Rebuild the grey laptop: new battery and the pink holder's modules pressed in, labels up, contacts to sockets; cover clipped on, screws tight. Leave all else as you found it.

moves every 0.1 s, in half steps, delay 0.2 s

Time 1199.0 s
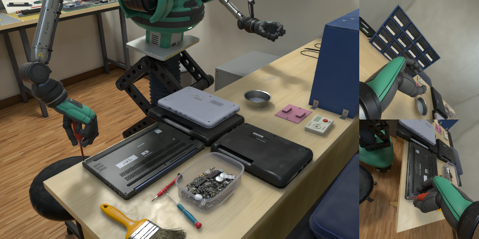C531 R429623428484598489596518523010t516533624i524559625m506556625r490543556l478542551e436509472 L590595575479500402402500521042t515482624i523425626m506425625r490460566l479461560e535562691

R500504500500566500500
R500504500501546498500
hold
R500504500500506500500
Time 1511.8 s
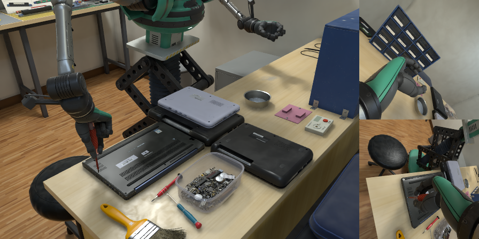C531 R442623416511597479504521598010t516533624i525558625m506556625r490543556l478542551e432522468 L590595575479500402402500521042t515482624i523425626m506425625r490460566l479461560e535562691

R500504497502516501500
R501506498502532501500
R501506498500548500500
R501504498500562500500
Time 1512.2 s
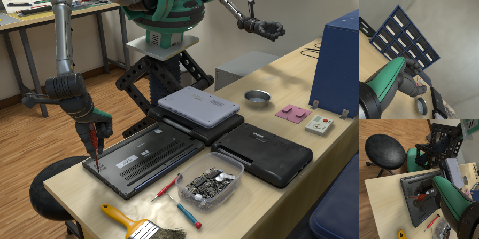C531 R442623416509597478512521597010t516533624i525558625m506556625r490543556l478542551e432522468 L590595575479500402402500521042t515482624i523425626m506425625r490460566l479461560e535562691

R503504497501576498500
R503504497501586498500
R503506497502588501500
R503504497502586501500
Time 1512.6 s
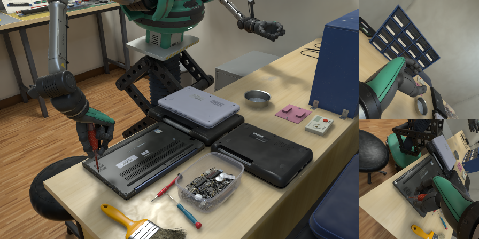C531 R442623416498597476555521581010t516533624i525558625m506556625r490543556l478542551e431520469 L590595575479500402402500521042t515482624i523425626m506425625r490460566l479461560e535562691

R501504498500574500500
R501504498500558500500
R500504500500534500500
R499504502501514498500
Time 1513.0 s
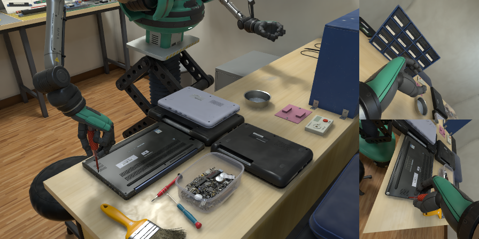C531 R443623415485597481590521539010t516533624i525558625m506556625r490543556l478542551e430516472 L590595575479500402402500521042t515482624i523425626m506425625r490460566l479461560e535562691

hold
hold
R500506500500502500500
R500504500500514500500
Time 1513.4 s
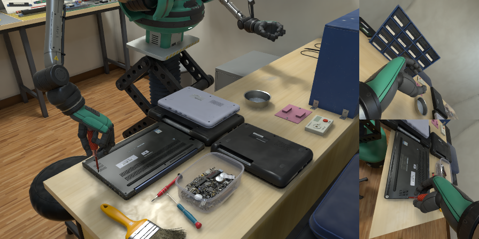C531 R442623415484597483593521529010t516533624i525558625m506556625r490543556l478542551e430514473 L590595575479500402402500521042t515482624i523425626m506425625r490460566l479461560e535562691

R500504500502530501500
R500506497502548501500
R501506496501562498500
R500504497501576498500
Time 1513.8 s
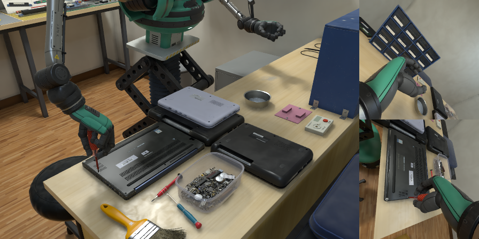C531 R443623415481597485597521515010t516533624i525558625m506556625r490543556l478542551e430513473 L590595575479500402402500521042t515482624i523425626m506425625r490460566l479461560e535562691

R500504497500586500500
R500506497502588501500
R500506497500586500500
R500504497500574500500
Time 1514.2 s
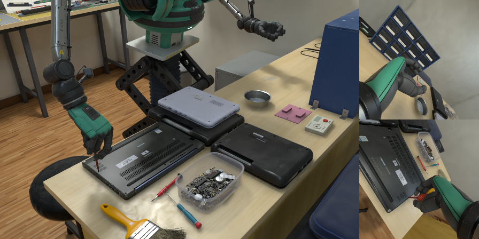C531 R442623415476597497590521462010t516533624i525558625m506556625r490543556l478542551e432508476 L590594575479500402402500521042t515482624i523425626m506425625r490460566l479461560e535562691

R498504499501558498500
R500504500501534498500
hold
hold
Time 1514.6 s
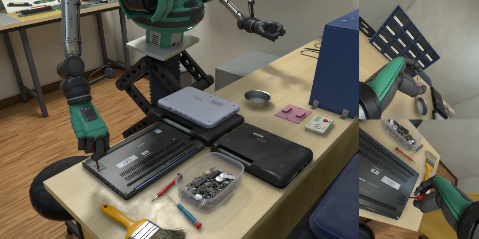C531 R442623415478597509562521424010t516533624i525558625m506556625r490543556l478542551e436504476 L590595575479500402402500521042t515482624i523425626m506425625r490460566l479461560e535562691

R502494501
R502486501500494500500
R501486498500456500500
R502492501498414499500
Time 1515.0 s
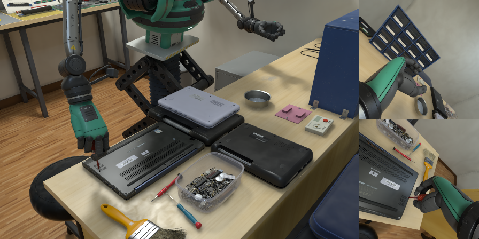C531 R442623415478597509561521423010t516533624i525558625m506556625r490543556l478542551e437503476 L590594575479500402402500521042t515482624i523425626m506425625r490460566l479461560e535562691

R501498506498392499500
R501500506498388499500
R499500504500388500500
R499500502500390500500
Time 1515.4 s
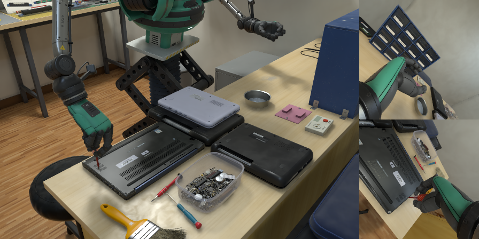C531 R443621415477597497590520463010t516533624i525558625m506556625r490543556l478542551e432506477 L590594575478500402402500522042t515482624i523425626m506425625r490460566l479461560e535562691

R497500503500390500500
R497500503500390500500
R496500502500388500500
R494500501500388500500
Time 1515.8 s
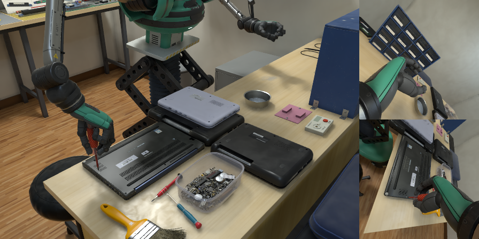C531 R443621415488597480585521549010t516533624i525558625m506556625r490543556l478542551e430514473 L590595575478500402402500522042t515482624i523425626m506425625r490460566l479461560e535562691

R494500501500390500500
R496498499499390502500
R496498499499388502500
R496500499499388502500
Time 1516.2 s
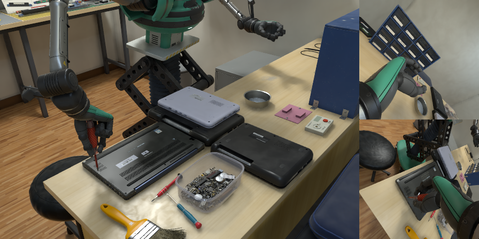C531 R442621416507597478523520595010t516533624i525558625m506556625r490543556l478542551e431520469 L590594575479500402402500521042t515482624i523425626m506425625r490460566l479461560e535562691

R497502497499390502500
R498500496499390502500
R498498496499390502500
R498498496497388500500
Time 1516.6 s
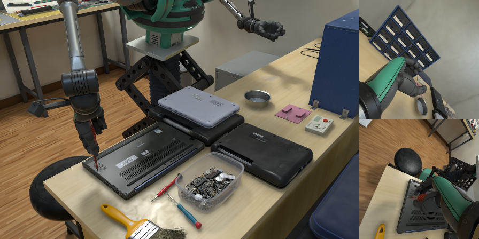C531 R442621415521597489446521582010t516533624i525558625m506556625r490543556l478542551e433521467 L590594575479500402402500521042t515482624i523425626m506425625r490460566l479461560e535562691

R500498497498388499500
R500500497497390500500
R501500496497390500500
R504500495497390500500
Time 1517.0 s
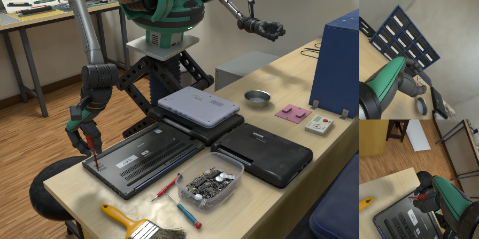C531 R441621415522597508404521517010t516533624i525558625m506556625r490543556l478542551e434516469 L590594575479500402402500521042t515482624i523425626m506425625r490460566l479461560e535562691

R503500497497390500500
R503500500498398499500
R502500501500434500500
hold
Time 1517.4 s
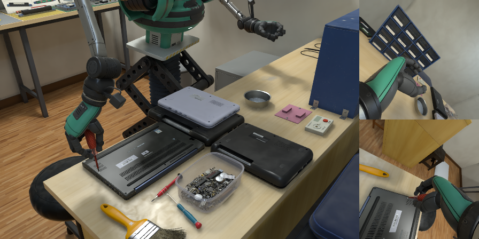C531 R441621415510597521421520442010t516533624i525558625m506556625r490543556l478542551e433509474 L590595575479500402402500521042t515482624i523425626m506425625r490460566l479461560e535562691

hold
hold
R500502500
R500506500
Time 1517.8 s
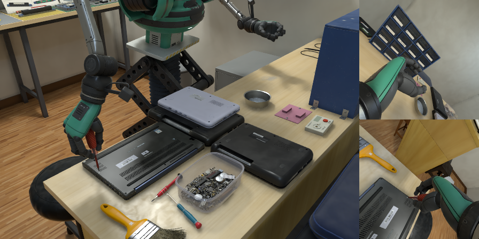C531 R441622415505597523434521428010t516533624i525558625m506556625r490543556l478542551e433507476 L590595575479500402402500521042t515482624i523425626m506425625r490460566l479461560e535562691

R500508500
R500508500
hold
hold
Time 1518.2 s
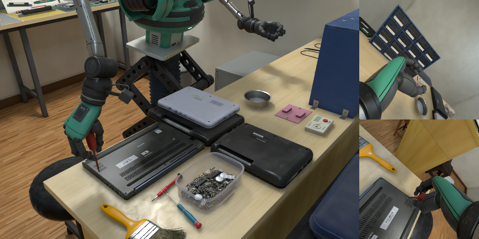C531 R441623415506597523434521428010t516533624i525558625m506556625r490543556l478542551e433507475 L590594575479500402402500521042t515482624i523425626m506425625r490460566l479461560e535562691

R499500502
hold
R499500502
hold
hold
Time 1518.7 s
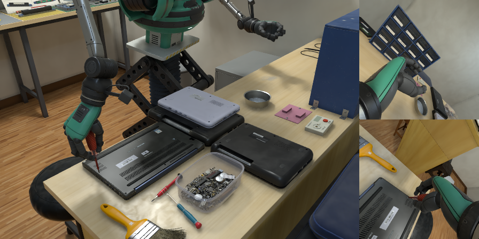C531 R441623415506597523434521428010t516533624i525558625m506556625r490543556l478542551e433508475 L590595575479500402402500521042t515482624i523425626m506425625r490460566l479461560e535562691

hold
R500500500500508500500
R499502502500522500500
R500504503500540500500
R500504503500554500500
R499504504502568501500
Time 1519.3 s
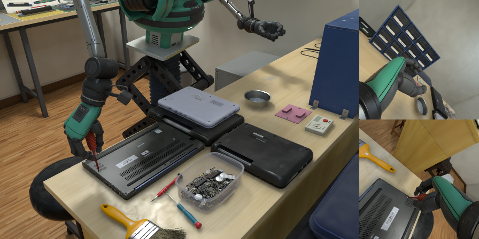C531 R441623415507597522429520433010t516533624i525558625m506556625r490543556l478542551e433508475 L590594575479500402402500521042t515482624i523425626m506425625r490460566l479461560e535562691

R499504504503582500500
R499504504503588500500
R500506503503588500500
R500506503502580501500
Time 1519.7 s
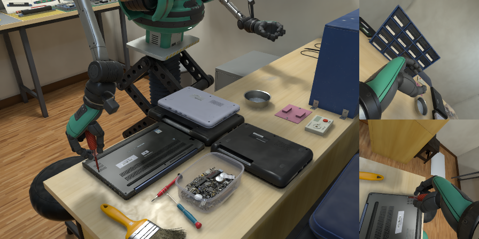C531 R441623416516597516406520473010t516533624i525558625m506556625r490543556l478542551e434511472 L590595575479500402402500521042t515482624i523425626m506425625r490460566l479461560e535562691

R502506504500566500500
R500504503500546500500
hold
R500506500503506500500
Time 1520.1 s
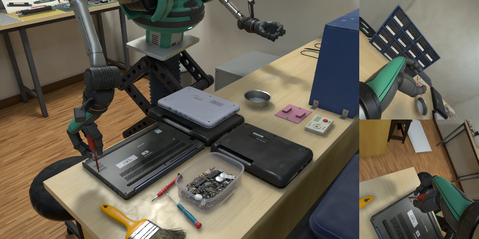C531 R441623416522597504406520528010t516533624i525558625m506556625r490543556l478542551e434517469 L590595575479500402402500521042t515482624i523425626m506425625r490460566l479461560e535562691

hold
R500504500500500500500
hold
hold
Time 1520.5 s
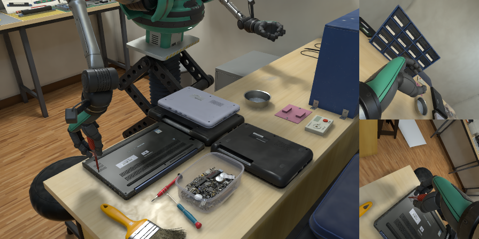C531 R442623416523597503409520537010t516533624i525558625m506556625r490543556l478542551e434518468 L590595575479500402402500521042t515482624i523425626m506425625r490460566l479461560e535562691

R500506500500508500500
R500506500500522500500
R500504500501540498500
R500504500501556498500
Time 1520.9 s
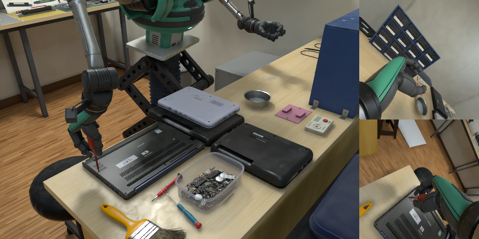C531 R442623416523597502410520539010t516533624i525558625m506556625r490543556l478542551e434518468 L590595575479500402402500521042t515482624i523425626m506425625r490460566l479461560e535562691

R500506500503570500500
R501506498502580501500t502517494i497491497
R503504500502586501500
R502504501500588500500
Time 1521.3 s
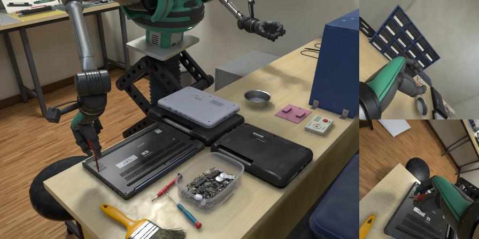C531 R442623416522597493431520570010t516533624i525558625m506556625r490543556l478542551e434521467 L590595575479500402402500521042t515482624i523425626m506425625r490460566l479461560e535562691

R500506500500580500500
R501504498500568500500
R501504498501546498500
R498504499501522498500
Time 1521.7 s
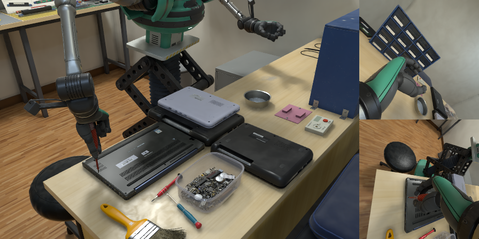C531 R442623416514597482483520596010t516533624i524559625m506556625r490543556l478542551e433523467 L590595575479500402402500521042t515482624i523425626m506425625r490460566l479461560e535562691

hold
hold
R498504499500502500500
R500506500500516500500
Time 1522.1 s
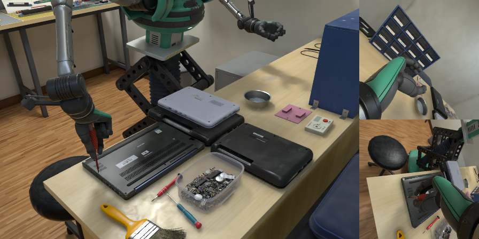C531 R442623416511597480504520598010t516533624i524559625m506556625r490543556l478542551e432523467 L590595575479500402402500521042t515482624i523425626m506425625r490460566l479461560e535562691

R500506500500532500500
R500504500502548501500
R500504500502562501500
R500506500500576500500
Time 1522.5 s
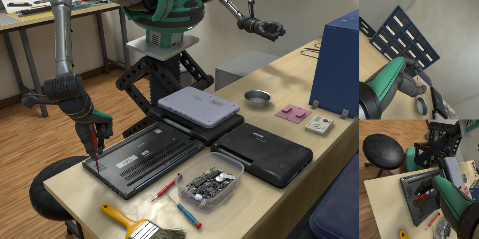C531 R442623416508597478515520597010t516533624i524559625m506556625r490543556l478542551e432523467 L590595575479500402402500521042t515482624i523425626m506425625r490460566l479461560e535562691

R503506500500584500500
R501504498500588500500
R501504498500586500500
R501506498500574500500
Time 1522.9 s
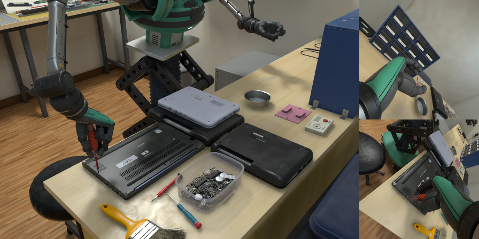C531 R442623416496597477561520577010t516533624i524559625m506556625r490543556l478542551e431520469 L590595575479500402402500521042t515482624i523425626m506425625r490460566l479461560e535562691

R500506500501558498500
R499506502501534498500
hold
hold
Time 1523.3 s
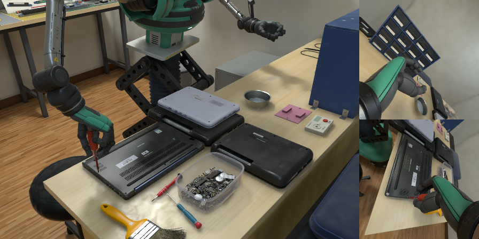C531 R442623415485597482591520535010t516533624i524559625m506556625r490543556l478542551e430515472 L590595575479500402402500521042t515482624i523425626m506425625r490460566l479461560e535562691

R500506500502502501500
R500506500502516501500
R500504500500532500500
R500506500500548500500
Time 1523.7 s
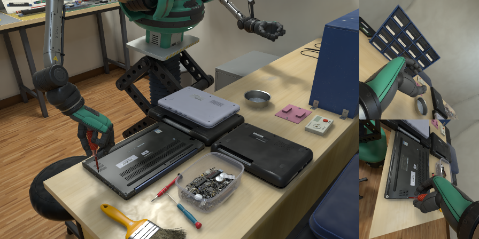C531 R442623415484597483593520529010t516533624i524559625m506556625r490543556l478542551e430514473 L590595575479500402402500521042t515482624i523425626m506425625r490460566l479461560e535562691

R498506499502562501500
R500504497502576501500
R500506497502586501500
R500506497500588500500
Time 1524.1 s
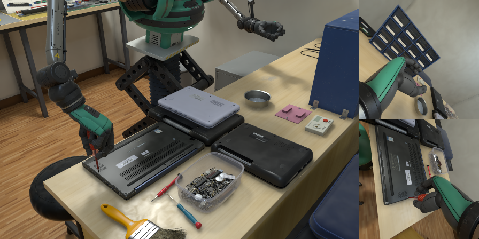C531 R442623415479597489598521498010t516533624i524559625m506556625r490543556l478542551e430511475 L590594575479500402402500521042t515482624i523425626m506425625r490460566l479461560e535562691

R500506497500584500500
R500504497500574500500
R498504499500558500500
R500506500500534500500
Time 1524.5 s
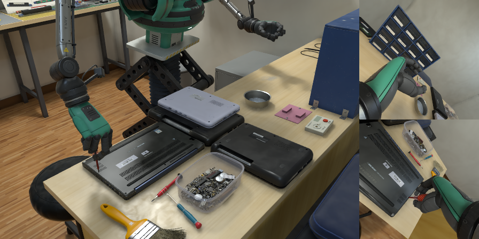C531 R443623415476597503579521442010t516533624i524559625m506556625r490543556l478542551e434505476 L590595575479500402402500521042t515482624i523425626m506425625r490460566l479461560e535562691

hold
hold
hold
R500494500
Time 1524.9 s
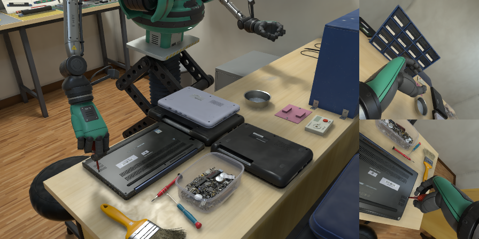C531 R443623415478597509560521422010t516533624i524559625m506556625r490543556l478542551e437503476 L590595575479500402402500521042t515482624i523425626m506425625r490460566l479461560e535562691

R500484500501492498500
R500484500500456500500
R500490503500414500500t501517494i498491497
R501498506498392499500
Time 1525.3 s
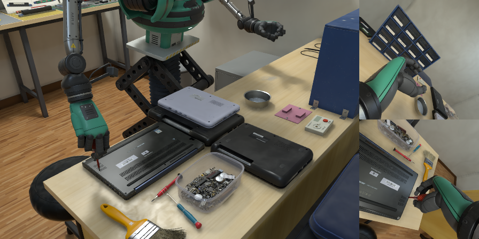C531 R443621415478597508564521426010t516533624i524559625m506556625r490543556l478542551e437502477 L590595575479500402402500521042t515482624i523425626m506425625r490460566l479461560e535562691

R496500505498388499500
R496500505498390499500
R497500503501390498500
R497500503500388500500
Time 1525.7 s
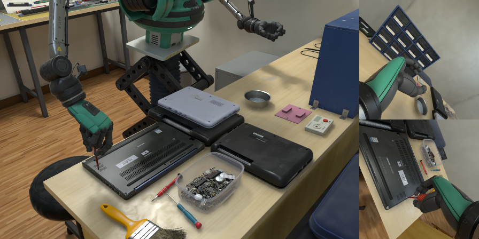C531 R442621415479597490597520491010t516533624i524559625m506556625r490543556l478542551e431508476 L590594575479500402402500521042t515482624i523425626m506425625r490460566l479461560e535562691

R495500503500388500500
R494500501500390500500
R493500499500390500500
R493500499500388500500
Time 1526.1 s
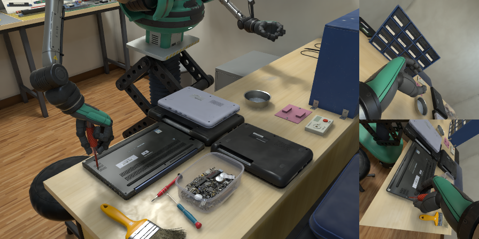C531 R442621416493597478573520565010t516533624i524559625m506556625r490543556l478542551e430516472 L590594575478500402402500522042t515482624i523425626m506425625r490460566l479461560e535562691

R496498499499388502500
R496500499499390502500
R497500497499390502500
R497500497499390502500
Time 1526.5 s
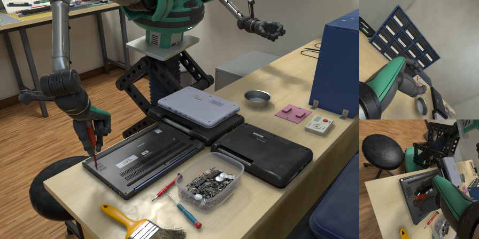C531 R441621415511597480503520598010t516533624i524559625m506556625r490543556l478542551e432521468 L590594575479500402402500521042t515482624i523425626m506425625r490460566l479461560e535562691

R497498495497388500500
R498500496497388500500
R498500496499390502500
R500498497499390502500
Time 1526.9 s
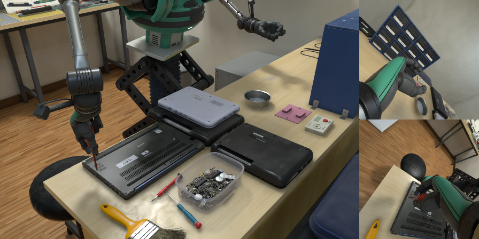C531 R441621415523597494431520570010t516533624i524559625m506556625r490543556l478542551e433520467 L590594575479500402402500521042t515482624i523425626m506425625r490460566l479461560e535562691

R500498497497390500500
R500500497498390499500
R503500497498390499500
R504502498497390497500
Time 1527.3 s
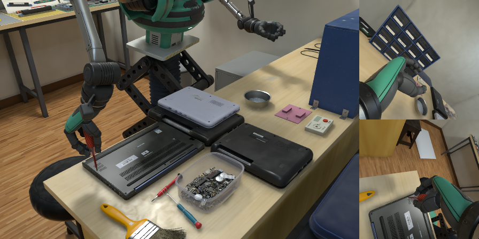C531 R441621415520597512402520498010t516533624i524559625m506556625r490543556l478542551e434514470 L590595575479500402402500521042t515482624i523425626m506425625r490460566l479461560e535562691

R503500500497396497500
R502500501497434500500
hold
hold
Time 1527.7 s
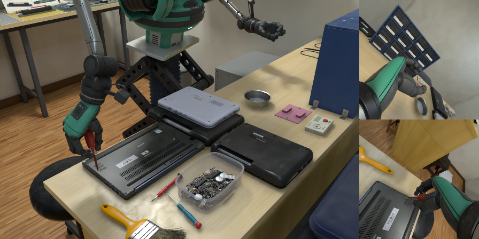C531 R440621415507597522431521431010t516533624i524559625m506556625r490543556l478542551e432507476 L590594575479500402402500521042t515482624i523425626m506425625r490460566l479461560e535562691

hold
R501502498t500517494
R503506497500500500500
R501508498
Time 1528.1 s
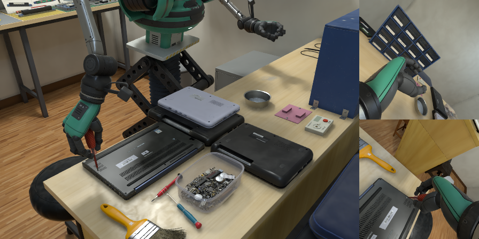C531 R441622415506597522433520428010t516533624i524559625m506556625r490543556l478542551e432507476 L590595575479500402402500521042t515482624i523425626m506425625r490460566l479461560e535562691

R502506501
R502504501
hold
hold
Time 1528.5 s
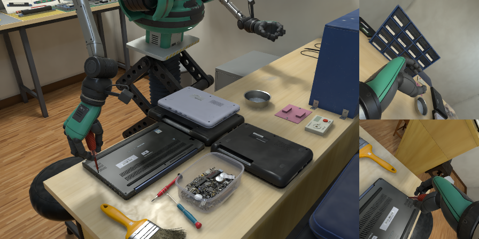C531 R441623415506597522434520428010t516533624i524559625m506556625r490543556l478542551e433508476 L590595575479500402402500521042t515482624i523425626m506425625r490460566l479461560e535562691

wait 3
R499498502
R499496502
hold
R502498501
R502502501
